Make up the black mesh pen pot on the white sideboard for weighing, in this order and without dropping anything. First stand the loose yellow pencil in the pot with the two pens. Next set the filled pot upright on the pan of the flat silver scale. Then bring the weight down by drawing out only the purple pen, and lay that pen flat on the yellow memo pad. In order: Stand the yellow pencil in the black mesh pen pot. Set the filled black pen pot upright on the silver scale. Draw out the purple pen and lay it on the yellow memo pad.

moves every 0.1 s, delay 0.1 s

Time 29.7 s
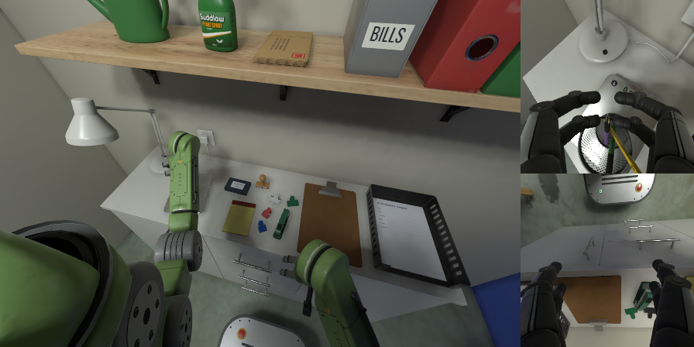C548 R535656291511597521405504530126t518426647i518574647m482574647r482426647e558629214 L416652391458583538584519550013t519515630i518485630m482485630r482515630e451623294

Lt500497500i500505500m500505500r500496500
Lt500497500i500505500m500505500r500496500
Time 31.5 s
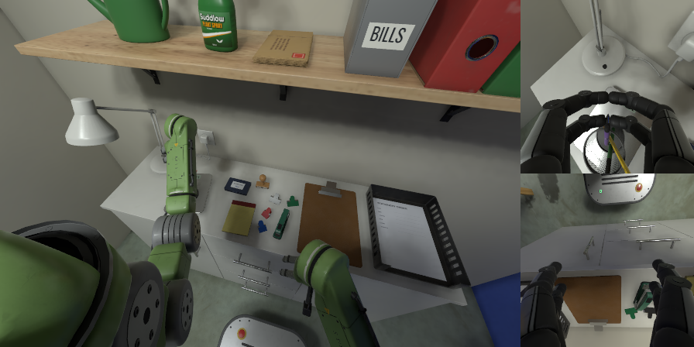C548 R535656291511597521405504530126t518426647i518574647m482574647r482426647e558629214 L413637400458583538584519550000t519508630i518495630m482492631r482511631e449613305

L496465522501500500500
L501467522503499499500
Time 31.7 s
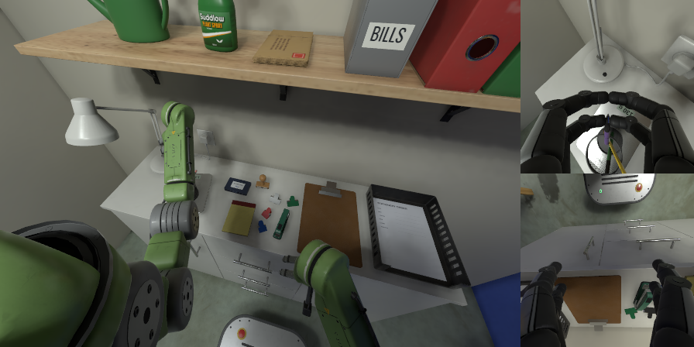C548 R535656291511597521405504530126t518426647i518574647m482574647r482426647e558629214 L413630405458583538584519550000t519508630i518495630m482492631r482511631e448608310

L519482520507498495500
L538499514510498492500
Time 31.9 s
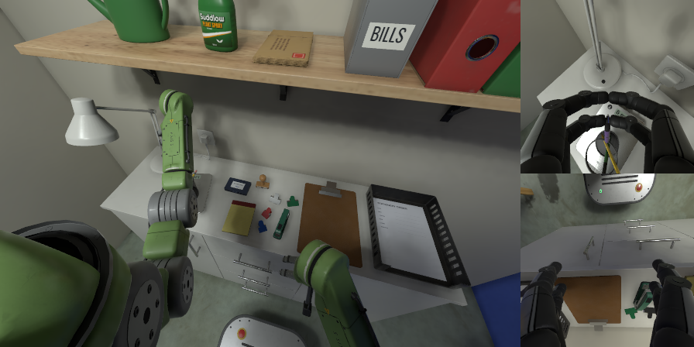C548 R535656290511597521405504530126t518426647i518574647m482574647r482426647e558629214 L415626410460582541584515552000t519508630i518495630m482492631r482511631e449604313

L548509499509501491500
L549512484505506493500t500499499
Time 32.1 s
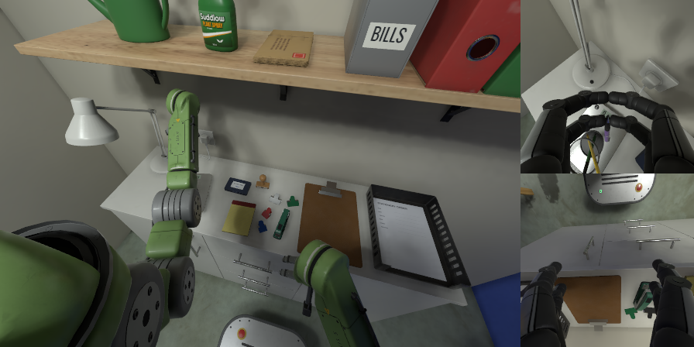C548 R535656290511597521405504530126t518426647i518574647m482574647r482426647e558629213 L425628411465582546585506553000t519508630i518495630m482492631r482511631e452607311

L545514471501511495500e511524471
L541514464497513496500e509522469
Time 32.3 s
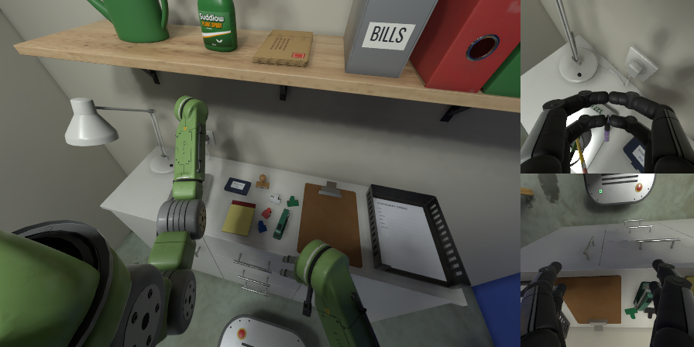C548 R535656290511597521405504530126t518426647i518574647m482574647r482426647e557628214 L435631406472582550588502547000t519508630i518495630m482492631r482511631e454612305

L538515461495514497500e507518469
L536515459494515498500e506515469
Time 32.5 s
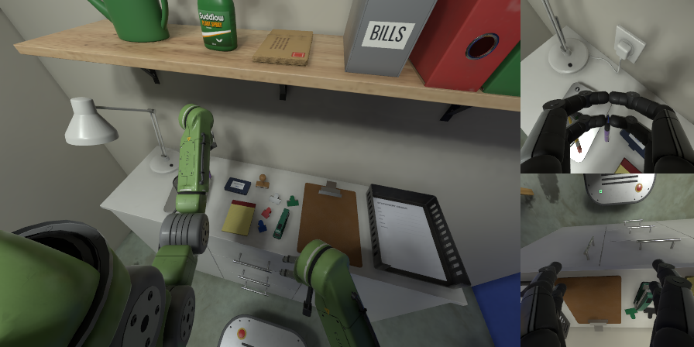C548 R535656291511597521405504530126t518426647i518574647m482574647r482426647e558628214 L443634398478584550592501538000t519508630i518495630m482492631r482511631e456616298

L534515458493516498500e505514470
L533514456492516499500
